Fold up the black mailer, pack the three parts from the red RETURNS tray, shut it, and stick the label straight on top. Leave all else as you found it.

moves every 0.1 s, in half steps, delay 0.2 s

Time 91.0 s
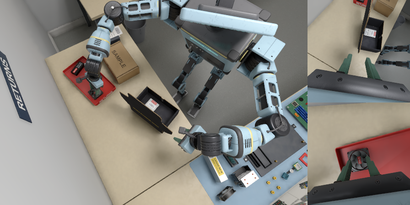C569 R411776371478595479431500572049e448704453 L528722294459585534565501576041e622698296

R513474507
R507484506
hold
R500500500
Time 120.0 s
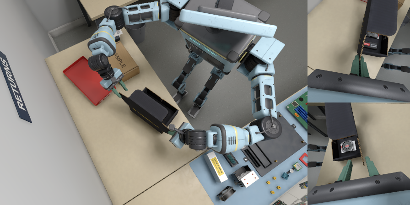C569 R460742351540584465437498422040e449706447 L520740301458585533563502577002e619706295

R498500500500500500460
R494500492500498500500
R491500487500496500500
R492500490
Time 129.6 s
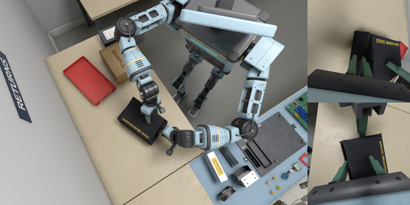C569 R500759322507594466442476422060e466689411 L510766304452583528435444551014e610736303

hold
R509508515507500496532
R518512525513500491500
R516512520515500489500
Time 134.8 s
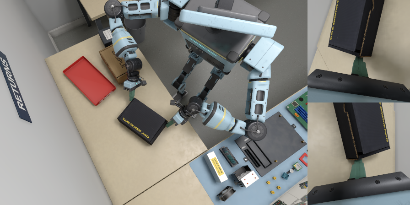C569 R469772353489575435453439437000e448706458 L519771315441575471547562563000e622737302

R504488493506498493500 L493488502507502496500
R502484490509498490500e502472482 L490484498512502493500
R501478488513498489500e501462480 L489480495515500491500
R499472485516498485500e503460472 L487474493517500488500e477474492
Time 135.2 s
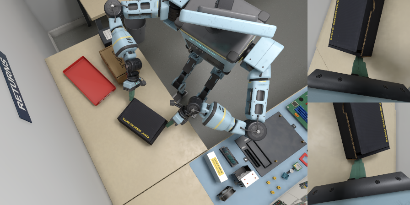C569 R469772353490576436452440436000e448704457 L518770315442576472548560564000e621736301

R498470483519498482500e506464468 L487472493522502485500e473468493
R495462480519498482500 L483464487524502485500
R494472482523498481500 L485474486525500483500
R491468477521498481500 L483468484522500485500
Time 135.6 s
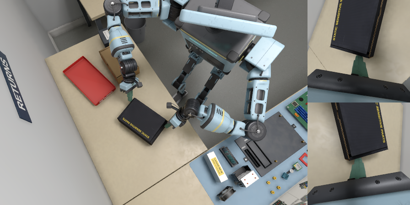C569 R467767351496584445447452430000e449696452 L517765313449584480552548570000e617730300

R491468477521498481500 L483470484522500485500
R491468477521500482500 L482472483522500485500
R489470477519500482500 L480472481522500485500
R488472474519498480500 L481474479522500485500
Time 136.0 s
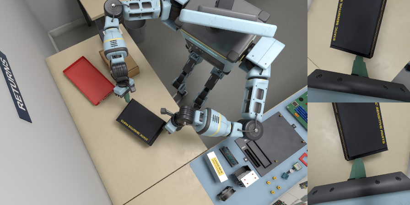C569 R464761347509592463443474422000e450693444 L514759309461592498557526578000e610725300

R488474472519498480500e521494439 L481476479522500485500
R486474472519500482500e525496432 L479478478522500485500
R486474472519500482500 L479478478522500485500
R488480474518500484500 L480482481519500488500
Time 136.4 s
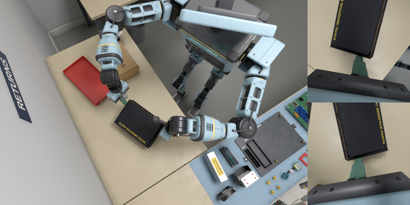C569 R461756343521595478440495420000e454693432 L510754305473595514560505580000e600720301

R491484477514500487500 L483486484516498492500
R496488483509498490500 L486490488512498493500
R499490487506498493500 L489492493510500494500
R500492492503500495500
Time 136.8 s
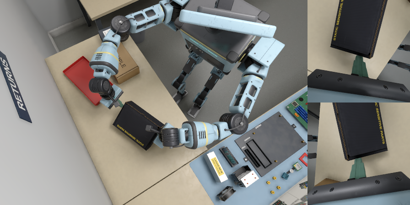C569 R457752338531595492440513421000e461694417 L507751300483595528559487580000e589716305

R503496495
hold
hold
R507496496 L495498503
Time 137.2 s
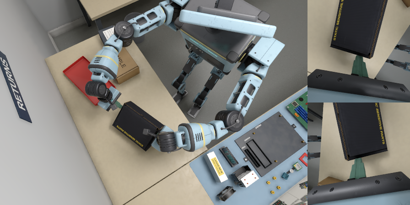C569 R456752337534594496441518421000e464696412 L506750299486594532559482579000e585714307

R507496496498500500500 L495498505
R511500499493500502500 L498500510497500505500
R513502505491500504500 L502504515492500508500
R518506511486500507500 L507508520489500512500
R521510515481500512500 L510512525484500515500
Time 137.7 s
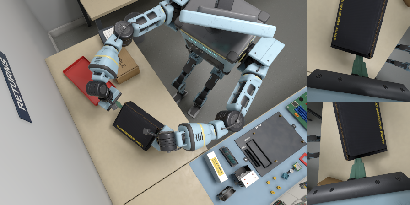C569 R457752337533594494441516421000e463695414 L506750299485594530559484579000e586714306

R524512518478500513500e468482570 L512514528482500516500e554520480
R526514521478500513500 L513518530481500518500e554518482
R524518520478500515500 L513520530481502520500
R524520520478500515500 L513522530481502520500
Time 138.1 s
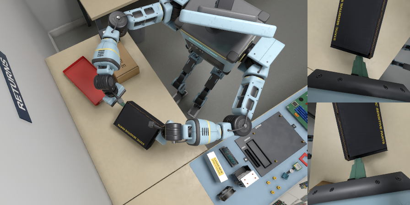C569 R460755341524595483440501420000e456693427 L509752303477596518559499580000e596718302

R522520518476500515500 L512522528481500518500
R520522517476500515500 L510522527481500518500
R521522515478500513500 L510522525481502518500
R519520513481498512500 L509520523482502516500
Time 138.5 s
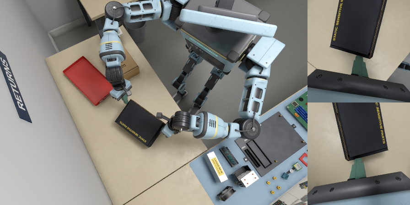C569 R463759345512594467441480421000e452692440 L512757308465594503558519579000e607723300

R509522513483500512500 L509520515484500515500
R507520512485500511500 L509520513486500513500
R508518510487500509500 L508516508489500510500
R506512508490500508500 L507512506490500508500
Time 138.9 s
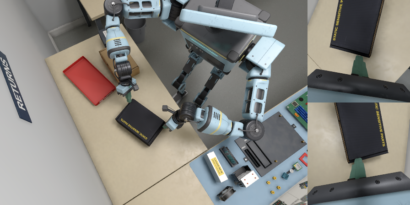C569 R467763348503588453445463425000e450693448 L514762312454588490555537575000e613727299

R504516507495500505500e498504508 L505510505492500506500
R504518507497500503500e499502504 L505512505495502503500e508504500
R502520509500500502500 L505514503498502501500
R502522509501500502500 L501510502498500501500
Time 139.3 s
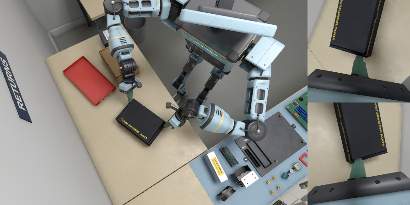C569 R468765350498584445447453430000e449694451 L516764314448584482552547571000e617730300

hold
hold
hold
R504480507513502489500 L519480490
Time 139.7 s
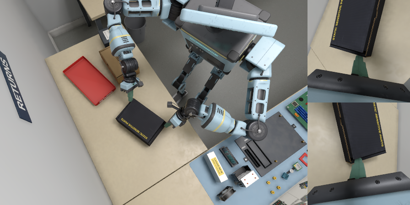C569 R468765350496582442448449431000e449694452 L516765314446582481551550570000e618730300

R512444503522506479500 L535454476503500495500
R530430470526510469500 L532442452512492495500
R549452444534512463500 L524458436520482493500
R558476426534512461500e528492385 L511474420529474491500
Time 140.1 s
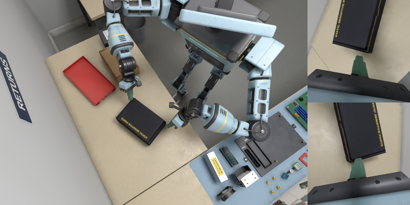C569 R469759351501586449443458429000e450691452 L520760312447583481552549571000e622728298

R560494422530512464500e535508383 L505482415536470488500
R560522432521510472500e535522401 L505482415538468489500
R554544447512506484500e531530423 L504482417538468489500e476480498
R530546468506504493500e519526457 L504480417535468490500
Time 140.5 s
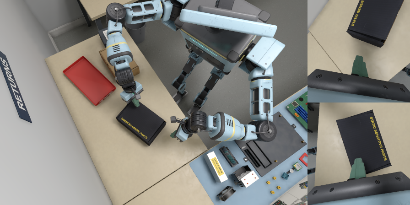C569 R479753339519593467431489429000e456689429 L523754298454588489542532585000e623723297

R509542490 L503482420533470490500
R500538502500500500500 L503496453520482493500
R498526501 L500494484
R498522501 L500500498500498500500
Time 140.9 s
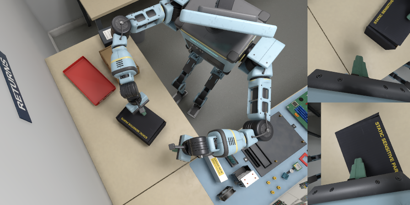C569 R489763329528593475427504432000e460694418 L525750278463593508520500598000e616718297

R498520500
hold
hold
hold
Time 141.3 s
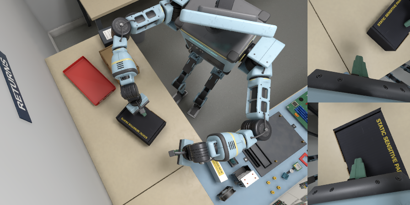C569 R489766329528592474427503431000e460697418 L525749276463592510517497598000e615718297

hold
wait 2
L499502496
L497502495
hold
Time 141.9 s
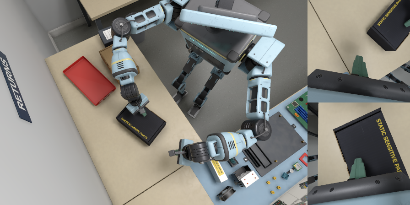C569 R489766329528592474427503431000e460697418 L525749276463593509517497598000e615718297

hold
hold
R497482503
R494450509
R483430520e491458529
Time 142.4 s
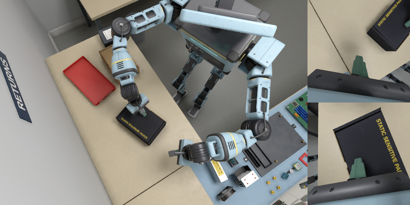C569 R489766329528593474427503431000e460697418 L525749276463593509517497598000e615718297

R472432536
R469440544
R469450542
R481470526
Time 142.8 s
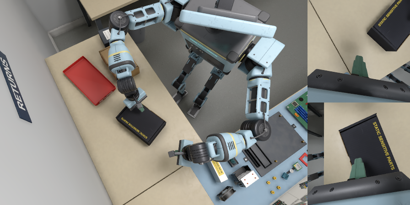C569 R485754334528593475427503432000e458690424 L525749276463593509517497598000e615718297

hold
R500500500
hold
hold
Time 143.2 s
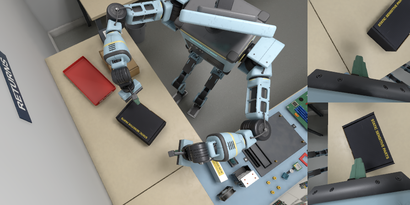C569 R480747340528593475427503432000e455687431 L524749276463593509517497598000e615718297

hold
hold
R500502500
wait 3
B499502496
B495508483
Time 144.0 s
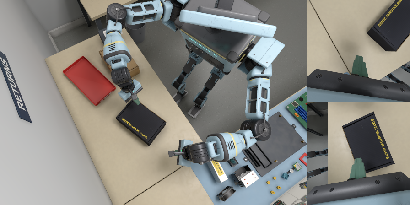C569 R480747340528593475427503432000e455687430 L525749276463593509517497598000e615718297

B489515465
B485522449
B482526440
B482528436
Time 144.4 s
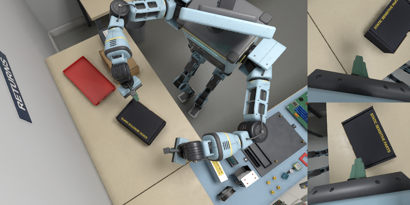C569 R479747347526593473422503437000e459687437 L518749280464593512524497597000e611718295

L500502498 B483527439
B485523447
B489517461
B494509478
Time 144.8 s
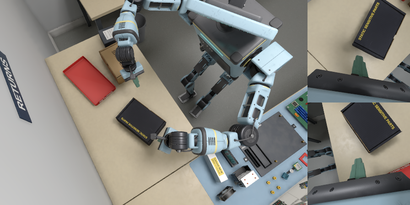C569 R479747367520593468412503452000e476687459 L506749293467593519542497591000e600718291

hold
hold
hold
hold
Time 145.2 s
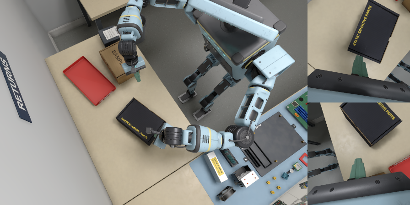C569 R480747372518593467410503458000e485687467 L502749298468593520547497588000e594718290

hold
hold
hold
R461502542499502514540
R424504582497504528540e503492581
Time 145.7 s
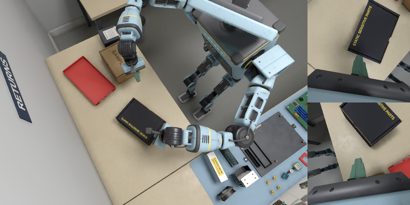C569 R480747372518593468410503457000e484687467 L502749298468593520547497588000e595718290

R407506601496506534540e507492595
R409508601497506536540e512496592
R409506599497506536534e516506593
R413506600498504534500e521508590
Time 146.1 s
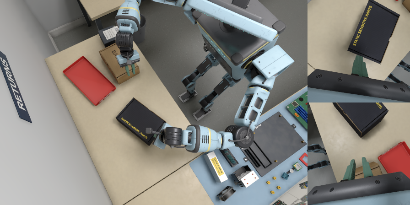C569 R469747384505594466409490459020e485686480 L502749298468593520547497588000e595718290

R422508608497506536500
R431508613497506538500
R438508617497506538500
R445508620497506538500
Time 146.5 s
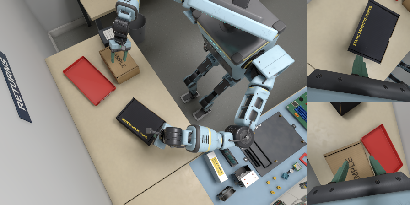C569 R449749406479591463414465463062e489688501 L502749298468593520547497588000e595718290

R459510624497506536500
R477508628498506534500
R497508629498506533500
R515508629497506530500
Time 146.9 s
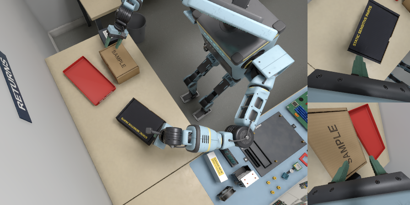C569 R435750435449577462428438469062e501697523 L502749298468593520547497588000e595718290

R540510623498504524500e624558582
R558510615498502516500e637566571
R574512607499502512500
R577514595500502508500
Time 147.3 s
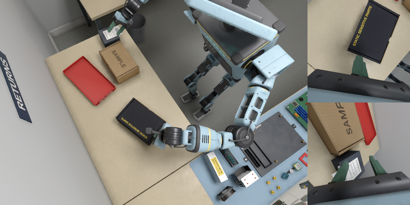C569 R436752460434565463441424472062e524709544 L502749298468593520547497588000e595718290

R550510558
R516502518500500502500
hold
R498502500
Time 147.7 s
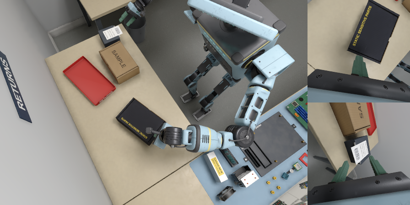C569 R452754483428559464448419473062e551718553 L503749298468593520547497588000e595718290

hold
hold
R477514494e476500496
R453526488e451500490
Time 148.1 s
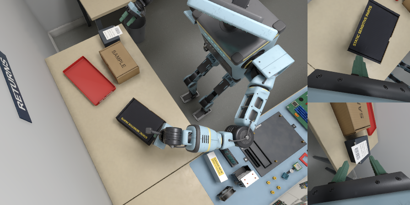C569 R452754483428558463448419473062e551718553 L502749298468593520547497588000e595718290

R447530483
R453532482
R468524486
R482514491
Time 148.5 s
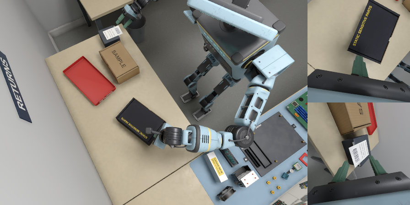C569 R444758480428559463448419473062e543717551 L502749298468593520547497588000e595718290

R493506496
hold
R500500500
hold
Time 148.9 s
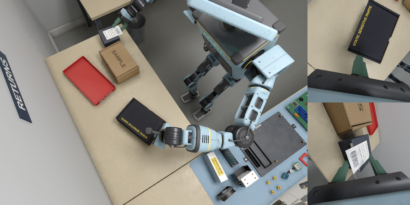C569 R440762478428559463448419473062e536716549 L502749298468593520547497588000e595718290

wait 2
R500500500500500500460
R500500500500500500460
R500500500500500500460
R500500500500500500460
R494496499500500500466
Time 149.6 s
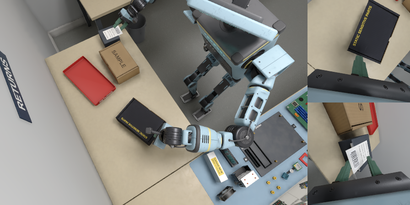C569 R440763478428559463448419473041e536716549 L502749298468593520547497588000e595718290

R491502496500500500500
hold
R490504498
hold
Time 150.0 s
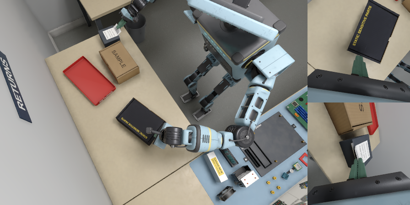C569 R441762478428559463448419473000e537716549 L502749298468593520547497588000e595718290

hold
hold
hold
R507476504
